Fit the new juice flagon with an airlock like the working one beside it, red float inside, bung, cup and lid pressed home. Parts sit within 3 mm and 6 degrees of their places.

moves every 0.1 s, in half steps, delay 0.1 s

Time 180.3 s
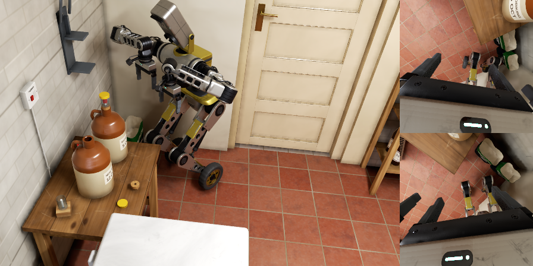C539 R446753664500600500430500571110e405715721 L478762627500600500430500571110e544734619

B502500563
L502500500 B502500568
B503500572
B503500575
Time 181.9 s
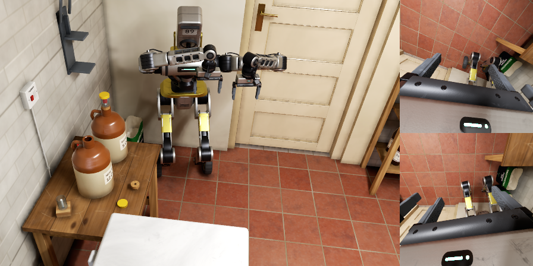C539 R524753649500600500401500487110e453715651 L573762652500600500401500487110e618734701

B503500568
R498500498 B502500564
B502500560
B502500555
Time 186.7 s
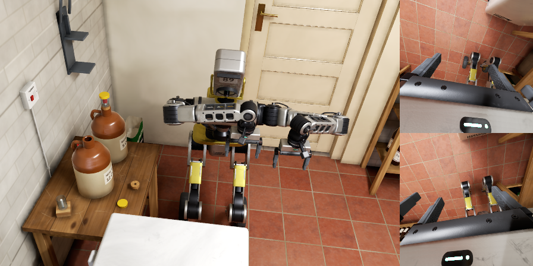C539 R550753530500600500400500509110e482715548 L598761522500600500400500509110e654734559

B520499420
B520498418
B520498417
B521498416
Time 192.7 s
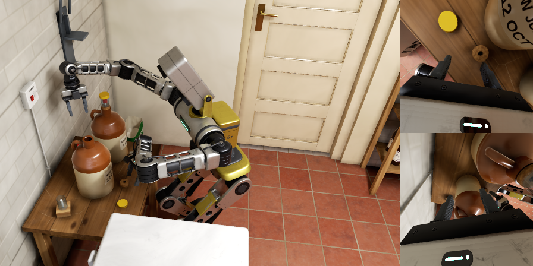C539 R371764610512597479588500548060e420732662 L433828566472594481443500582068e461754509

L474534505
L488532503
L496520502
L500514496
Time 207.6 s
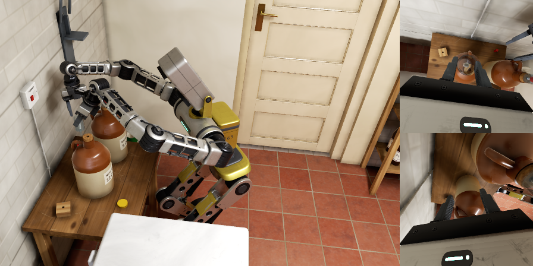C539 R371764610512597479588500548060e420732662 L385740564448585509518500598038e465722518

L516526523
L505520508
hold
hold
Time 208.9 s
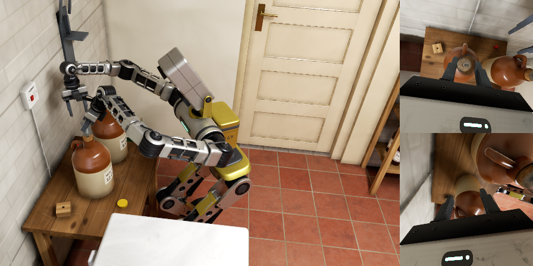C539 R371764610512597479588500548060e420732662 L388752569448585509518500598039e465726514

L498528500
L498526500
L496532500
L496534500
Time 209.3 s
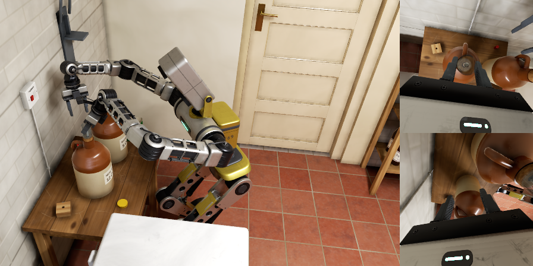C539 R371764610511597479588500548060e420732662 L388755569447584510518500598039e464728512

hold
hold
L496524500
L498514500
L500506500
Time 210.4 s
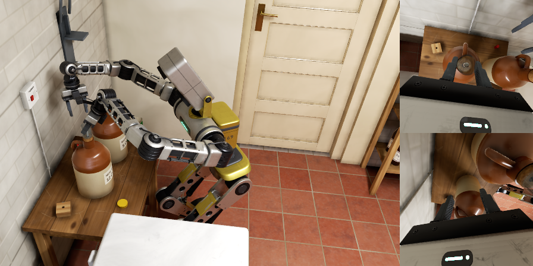C539 R371764610512597479588500548060e420732662 L388755569448585510518500598038e464728513

hold
hold
hold
R498494502 L502492500
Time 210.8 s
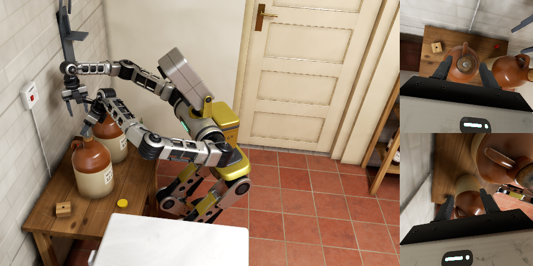C539 R371764610512597479588500548060e420732662 L388754569449585510518500598062e464727513

R495478507 L504476500
R486468521500502500500 L522462496e513474493
R470470545498506500500 L549456491
R462482566498512500500 L575462485
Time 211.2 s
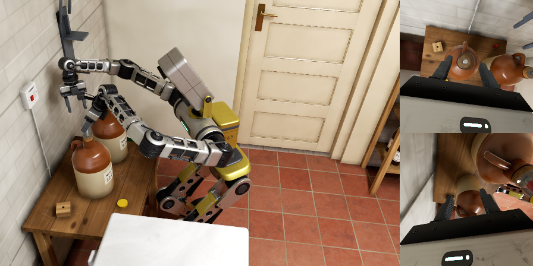C539 R368760614512597479588500547060e420731661 L392748568449585510518500598062e465725513

R466498580498518500500 L594480479
R477528579498524498500 L604496474500500500500
R488560563496528498500 L608502471
R492584543496530498500 L608498469e548490437
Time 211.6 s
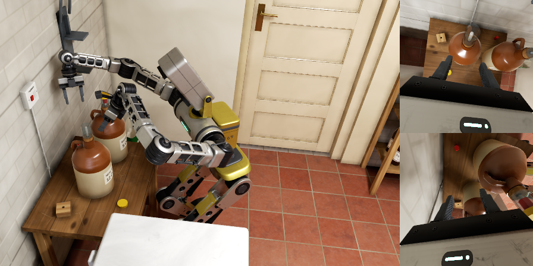C539 R362762630509596475594500533060e421732664 L412744564448585510518500598062e473721500

R492596525496532498500 L605492466e553488443
R489602513494532501500 L605488464e553490447
R485604508494532501500 L603484464e555492450
R484604506494532501500 L603480464
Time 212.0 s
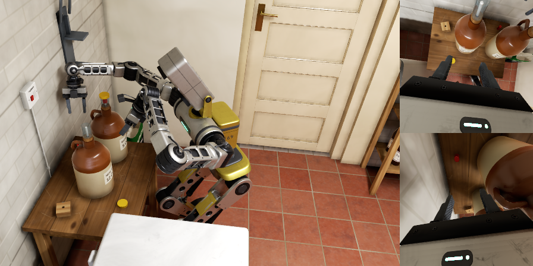C539 R360783635503595470599500510060e425741676 L435742556448585510518500598062e484719487

R484604504496532500500 L605480464
R484604502496528500500 L599490468
R482604500496524500500e498526498 L590506473
R482598500496518500500e493526495 L566520479
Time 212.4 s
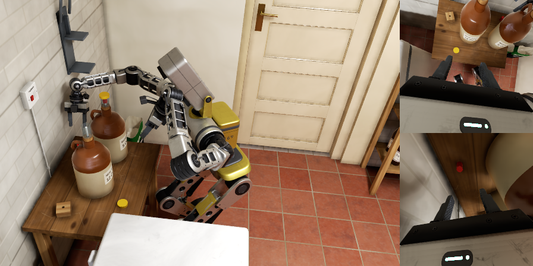C539 R357806635496594467599500488060e426750679 L456739549448585510518500598062e496718478

R486588499 L537528488
R490574501 L514526497
R494552499
R496528500
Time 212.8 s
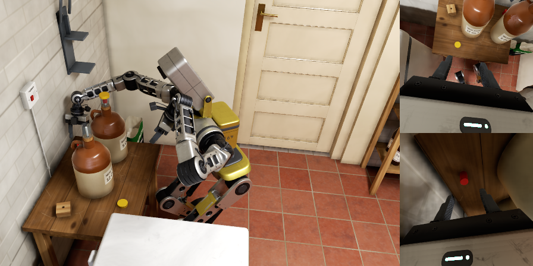C539 R354824635494594466598499482060e424756676 L463744547448585510518500598062e502720474

R498510500 L500500500
hold
hold
hold
R500516500
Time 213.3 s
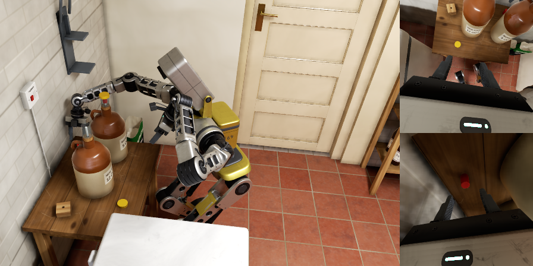C539 R353826635494594466598500482060e424758675 L464744547449585510518500598062e502720474

R502532500
R502540500
R500534502
R500522500
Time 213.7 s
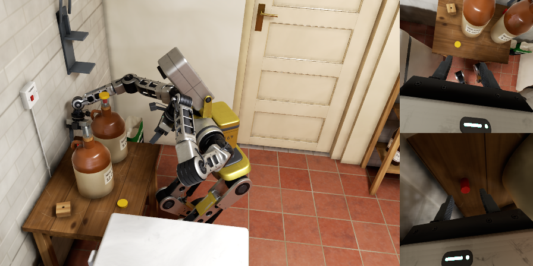C539 R354831635494594466598500482060e423760674 L463744547449585510518500598062e502720474

hold
R500500500
hold
R500500502500500500460
R500500500500500500460
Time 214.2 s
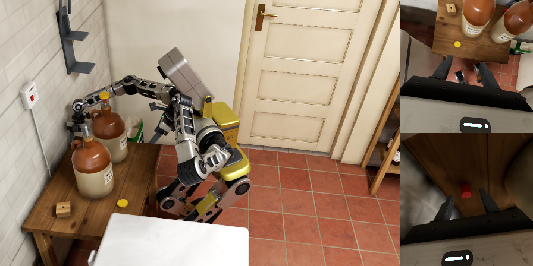C539 R354834635494594466598500482060e423761674 L463744547449585510518500598062e502720474

R500500500500500500470
hold
R500498500
R502484500500500500495
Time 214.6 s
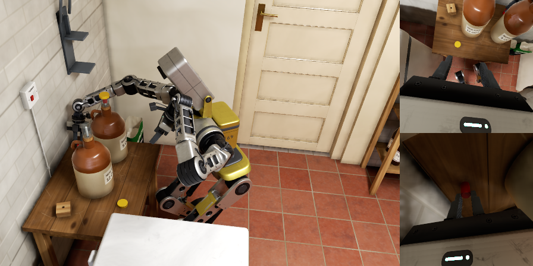C539 R354834635494594466598500482021e423761674 L463744547449585510518500598062e502720474

R504466500
R507442491
R510422483
R505408473
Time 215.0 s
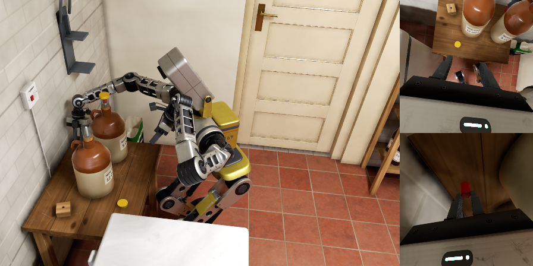C539 R355825634494594466598500482021e424758676 L463744547449585510518500598062e502720474

R499402470
R497400466e495458488
R497400466
R497400464
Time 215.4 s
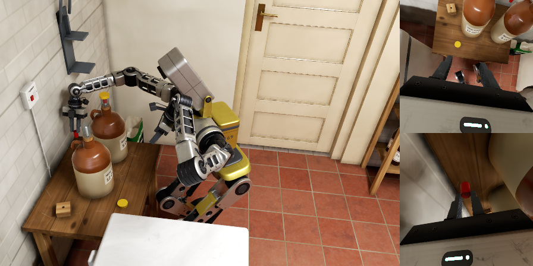C539 R355804628494594466598500482021e424750676 L463744547449585510518500598062e502720474

R496402462
R500402462
R504402459
R508404457
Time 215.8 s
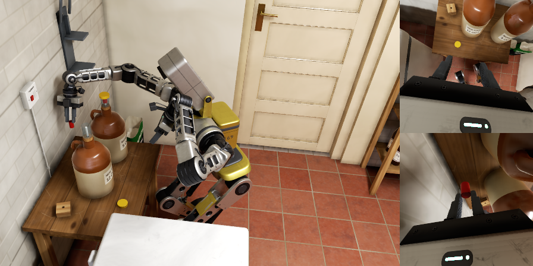C539 R355782620494594466598500482021e422742671 L463744547449585510518500598062e502720474

R511406453
R515408450
R521410448
R531416445
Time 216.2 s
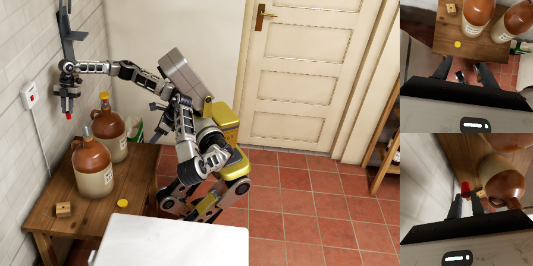C539 R357762609494594466598500482021e420734663 L463744547449585510518500598062e502720474

R537420444e507452469
R545426441e507456471
R550432437
R558440434
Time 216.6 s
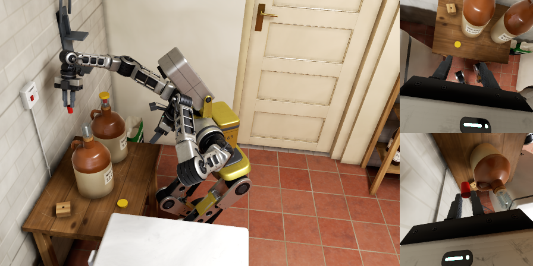C539 R366745597494594466598500482021e421724656 L464744547449585510518500598062e502720474

R562446434
R568456433
R570470433
R568492437
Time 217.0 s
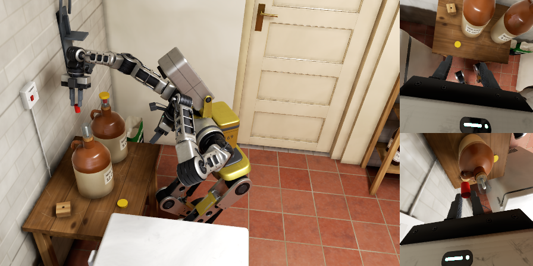C539 R380734582494594466598500482021e423718651 L463744547449585510518500598062e502720474

R559512448
R537524468
R517526486
R504518496e501500506
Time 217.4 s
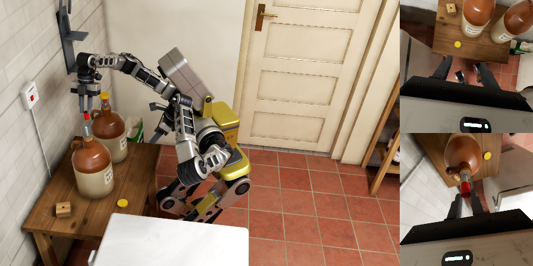C539 R390737573494594466598500482021e423717649 L464744547449585510518500598062e502720474

hold
hold
hold
R497502490
R494504478
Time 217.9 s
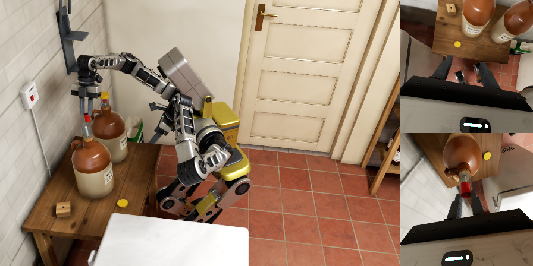C539 R391738573494594466598500482021e423717650 L463744547449585510518500598062e502720474

R494510475
R494518478
R497528488
R498536496
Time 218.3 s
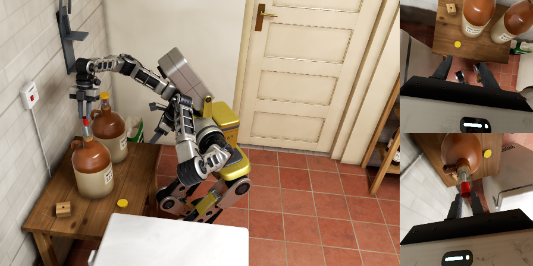C539 R389740568494594466598500482021e422717646 L463744547449585510518500598062e502720474

R498534500
R500526500
hold
R500504500
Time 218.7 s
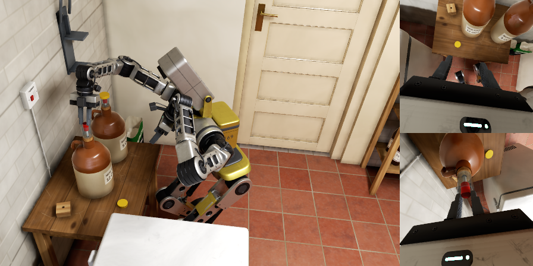C539 R389747567494594466598500482021e421720648 L463744547449585510518500598062e502720474

R500500500
hold
R500500500500500500540
R500500500500500500540
R500500500500500500540
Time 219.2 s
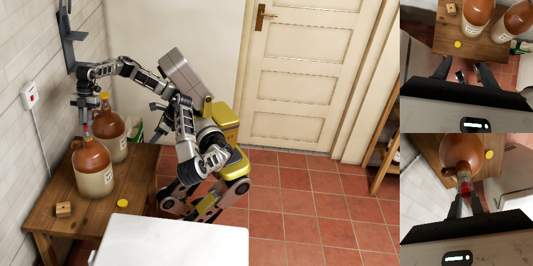C539 R389748567494594466598500482042e421720648 L463744547449585510518500598062e502720474

R500500500500500500515
hold
hold
R500498500
R504486496
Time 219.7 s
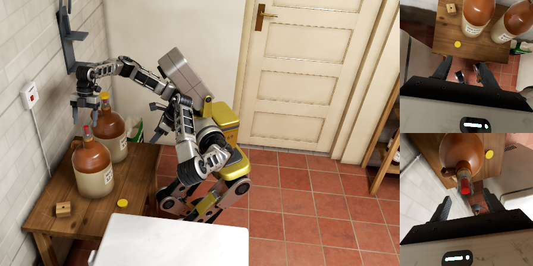C539 R389748567494594466598500482072e421720648 L463744547449585510518500598062e502720474

R511474485
R525472463502498500500
R541480444504496500500
R552506433510486499500
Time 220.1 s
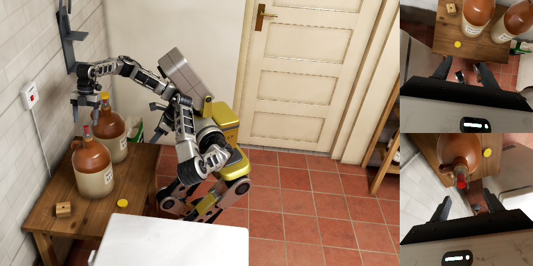C539 R392743564494594466599500483072e422718644 L463744547449585510518500598062e502720474

R556534434518478498500
R551558447522474498500
R544570462520472500500
R536578474520472500500
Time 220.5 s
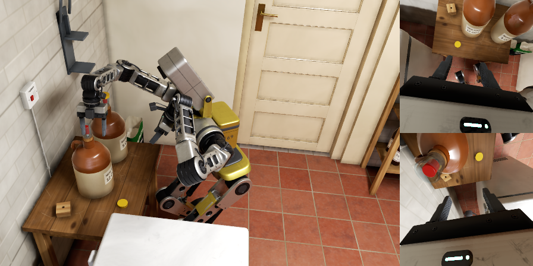C539 R403749550499597477600500497072e422717629 L463744547449585510518500598062e502720474

R530578481520472502500e500514458
R527578485522472504500
R525576490520472504500
R523578492520472504500
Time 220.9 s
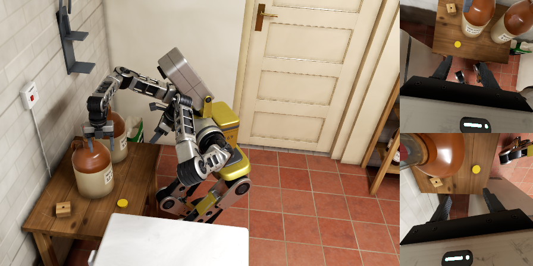C539 R410766546501600493598500518072e422721620 L464744547449585510518500598062e502720474

R522578494521472506500
R520578494521472508500
R520578494519472508500
R520582494519472508500
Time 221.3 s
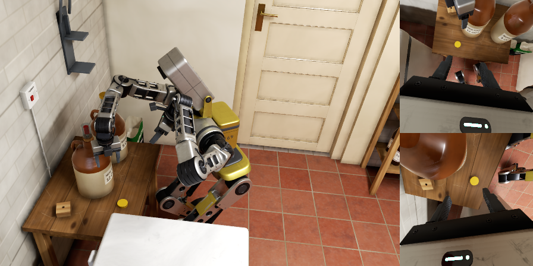C539 R415785544495599510591500541072e422728609 L463744547449585510518500598062e502720474

R520584494519472510500
R520588494517472512500
R522592494515472513500
R522596494513478511500
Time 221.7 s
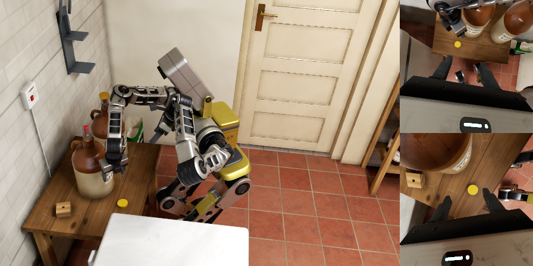C539 R419801543486597521582500557072e423734602 L463744547449585510518500598062e502720474

R522596494509484507500
R518590496504492504500
R514582497
R508562497
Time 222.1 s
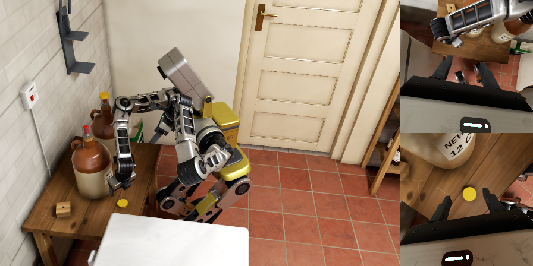C539 R423822542477594526574500567072e426744594 L463744547449585510518500598062e502720474

R504538500
R502518500
hold
hold
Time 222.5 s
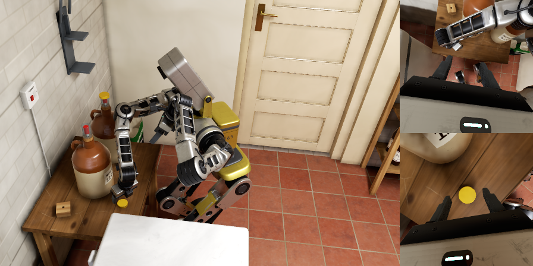C539 R425832542477594526574500567072e426750592 L463744547449585510518500598062e502720474

hold
R500508500
R498520500
R498532498
R500538498
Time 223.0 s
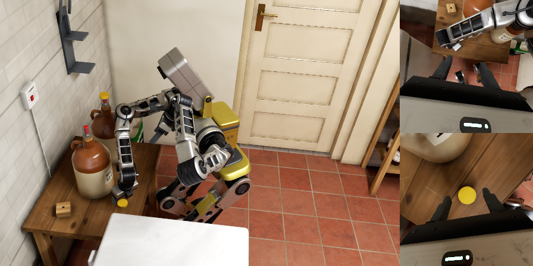C539 R424834542477594526575500567072e426751592 L463744547449585510518500598062e502720474

R502534500
R500524502
R500512500
hold
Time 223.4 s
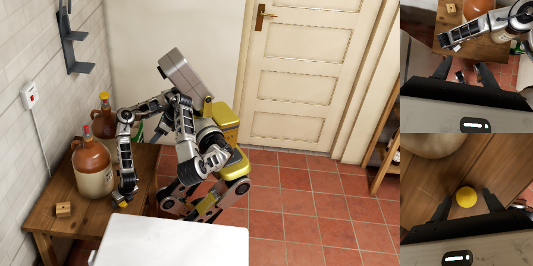C539 R424840542477594526575500567072e427756591 L463744547449585510518500598062e502720474

hold
hold
R500500500500498500460
R500500500500498500460
R498500500500500500460
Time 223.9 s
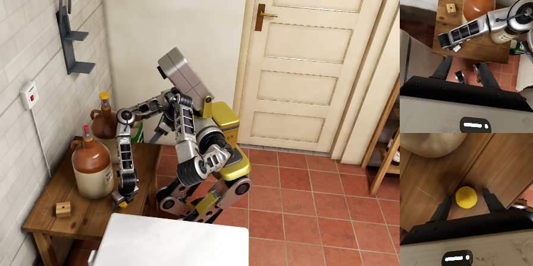C539 R425841541477594525574500567066e427756591 L463744547449585510518500598062e502720474

R500498500500500500490
R500490500500500500490
R500474500500500500490e498478500
R496452502e496460504
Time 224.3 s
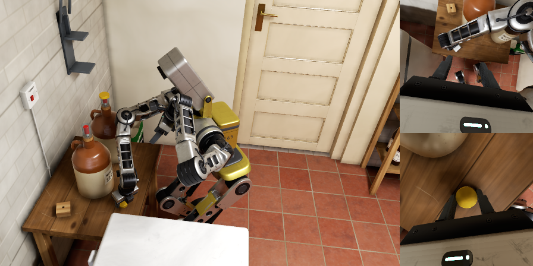C539 R424840541477594525574500567046e427755591 L463744547449585510518500598062e502720474

R492426505e491452513
R489408507e490442521
R485396510e491438527
R481392512
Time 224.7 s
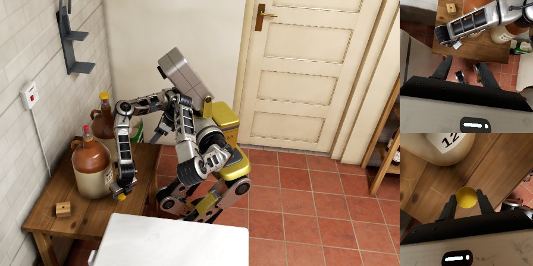C539 R423826542477594525574500567046e426745594 L463744547449585510518500598062e502720474

R479394514
R479394516
R479394516
R477394516
